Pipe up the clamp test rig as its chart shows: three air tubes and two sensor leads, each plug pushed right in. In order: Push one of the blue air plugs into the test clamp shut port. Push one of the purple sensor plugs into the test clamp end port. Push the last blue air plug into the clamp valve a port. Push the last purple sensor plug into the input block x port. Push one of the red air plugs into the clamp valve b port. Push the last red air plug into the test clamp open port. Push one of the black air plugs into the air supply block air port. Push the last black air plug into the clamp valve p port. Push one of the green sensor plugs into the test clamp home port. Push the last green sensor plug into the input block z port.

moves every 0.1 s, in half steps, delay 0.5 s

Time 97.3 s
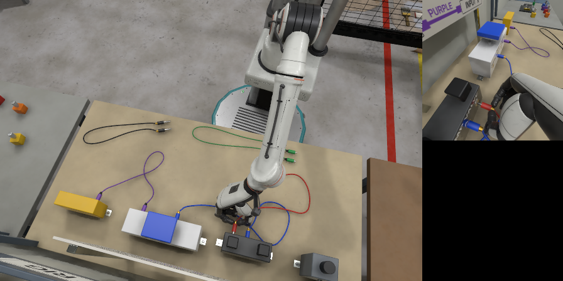C565 R518756287520585452409534522000t524552655i526582657m509562605r486558594l469555585e554630397

Rt503521489i504480488m500500495r500500496l501501496
R497498492t503522487i504478486r500500496
R496496482t503523487i503477486m500500496r499501496l500501497
R494496477m500500496r499501496l500501497
R493496469i505478487m500500496r500501496l500501497
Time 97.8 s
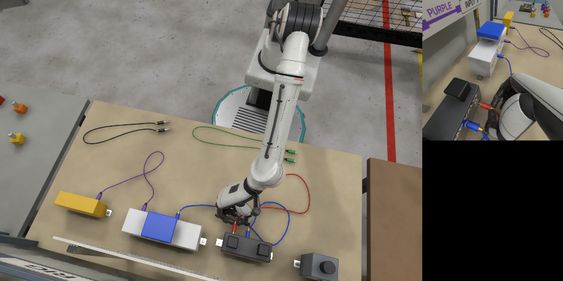C565 R517756287520585452409534522000t525554654i526579656m509562602r486558591l470556582e554631397

R493494462m500500496r500501496l500501497
R492494455m500501496r500501497l500501497
R492494455
Rm500502498r499502498
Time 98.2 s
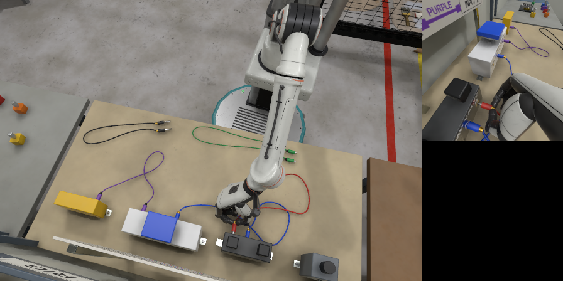C565 R517757287520586452409534523000t523555653i526579655m509562597r486558586l470557578e554631396

hold
hold
hold
hold
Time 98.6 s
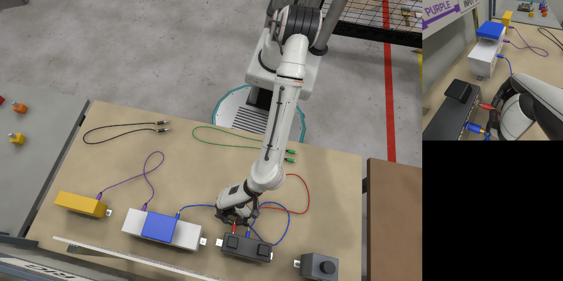C565 R517757286519586452409534525000t522555652i526579655m509562591r486559581l469559574e554633395

R498496483
R498496486
hold
hold
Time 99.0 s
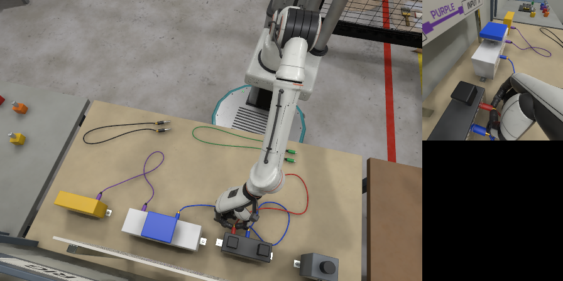C565 R516757283519585451409534524000t521554653i526579655m509564589r485560580l469559572e554634394

R501496494t506520490i504480489m500499501r500500501l500500501
R502496501t504508496i501493496m500498507r500499502l502497503
R502496501t503493501i499507500m500498512r500497509l502496507
Rt502488501i499512501m499499513r500497512l501497510
Rt501487502i498513502l500499508
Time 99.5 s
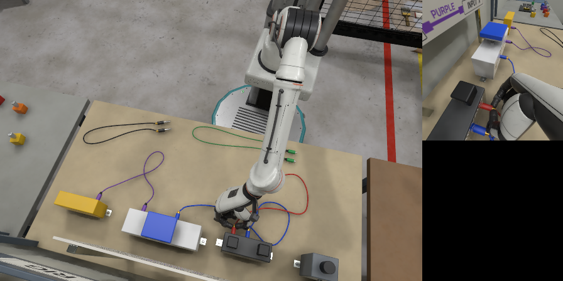C565 R516757283519585451409534524000t521554653i526579655m509564589r485560580l469559572e554634394

Ri499508501r500500506
Rt500498500i499502500m500500502r500500502l500500502
R501496507i500499500
R503486520500502500500
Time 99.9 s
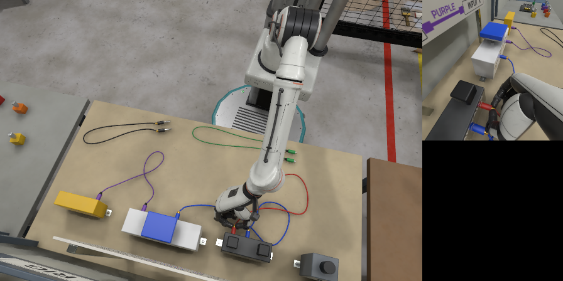C565 R516756284520585451409534523000t523553653i526580655m509562596r486559583l470556576e554633395

R507476533
R513470545501504503500
R516472551501506503500
R529478556502512505500
